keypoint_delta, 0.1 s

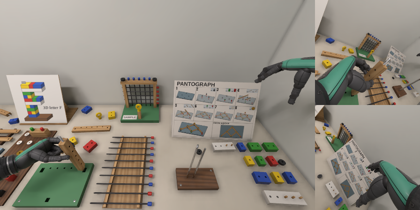R 397 248 380, -7 99 13, -44 -14 89, 96, tips 15 -12 123, 21 106 124, 4 106 125, -13 107 122, -28 104 102. L -321 435 258, 95 31 1, 1 0 -100, 22, tips 15 -27 125, 24 -64 126, 6 -64 126, -11 -43 56, -22 -42 51. Base. Head 0 35. Camera 1356, 0 64 77, 100 0 0

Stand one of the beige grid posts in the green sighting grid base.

R500500500 L500504500500498512500498483t501491498i499504499m499504499r500500500l501501500 B500500500
